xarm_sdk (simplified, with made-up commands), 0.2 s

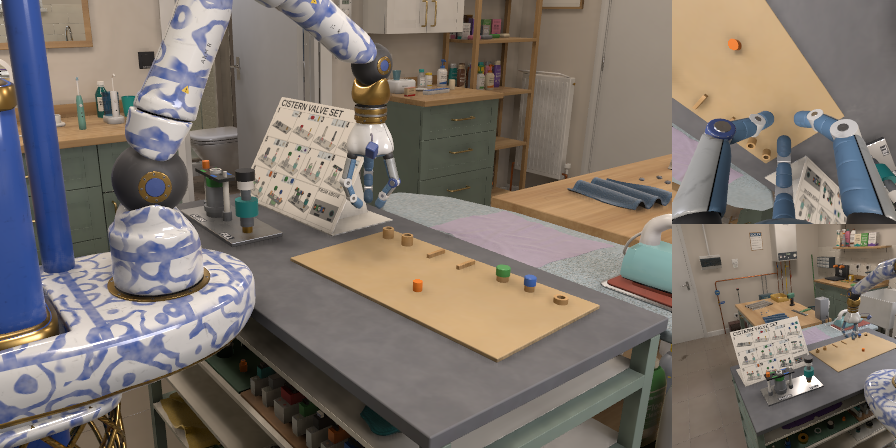R 473 -10 156, 0 1 -100, -41 91 1, 28, tips 0 -22 147, 19 11 146, -19 11 146. Base. Camera -250 -947 503, 54 78 -32, 82 -57 0
arm.set_servo_cartesian([473.4, -9.8, 156.5, 179.5, 0.4, -155.5])
arm.set_gripper_position(165)
arm.move_thumb(0.0, -21.9, 146.6)
arm.move_index(18.8, 10.9, 146.4)
arm.move_middle(-18.8, 10.8, 146.2)
base.move(0.0, 0.0, 0.0)

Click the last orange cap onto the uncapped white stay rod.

arm.set_servo_cartesian([485.0, -76.0, 142.3, 180.1, 0.4, -157.4])
arm.set_gripper_position(163)
arm.move_thumb(0.0, -21.2, 146.7)
arm.move_index(19.4, 11.1, 146.4)
arm.move_middle(-18.9, 10.8, 146.1)
